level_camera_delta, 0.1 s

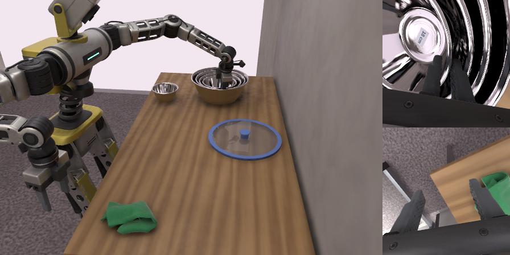R -366 610 644, 0 100 0, 33 0 94, 64. L 156 677 1491, -4 94 33, 12 34 -93, 14. Base. Camera 767, 0 52 85, 100 0 0

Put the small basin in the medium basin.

R500500500500500500500 L500479493500500500511 B500500500
